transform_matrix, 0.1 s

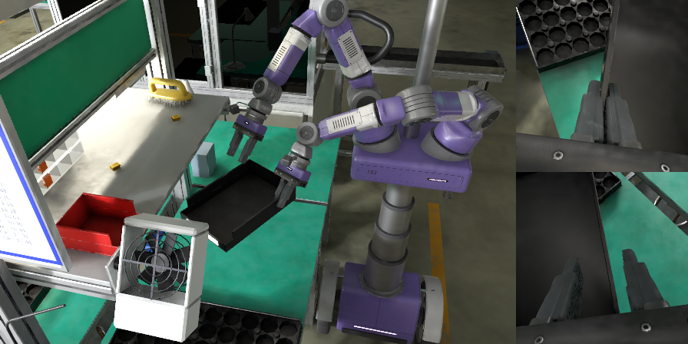R 304 -543 424, 53 -33 -78, -52 -85 1, 44. L 414 -384 351, 53 -31 -79, -49 -87 2, 7. Camera 1401 -167 1234, -77 -22 -60, -25 97 -3
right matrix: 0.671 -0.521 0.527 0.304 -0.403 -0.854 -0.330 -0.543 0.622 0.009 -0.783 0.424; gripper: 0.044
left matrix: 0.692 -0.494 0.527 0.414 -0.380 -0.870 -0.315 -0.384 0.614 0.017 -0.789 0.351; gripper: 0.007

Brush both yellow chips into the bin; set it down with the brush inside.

right matrix: 0.647 -0.558 0.520 0.304 -0.421 -0.830 -0.366 -0.539 0.635 0.018 -0.772 0.467; gripper: 0.078
left matrix: 0.691 -0.494 0.528 0.414 -0.378 -0.869 -0.319 -0.384 0.616 0.021 -0.787 0.352; gripper: 0.000
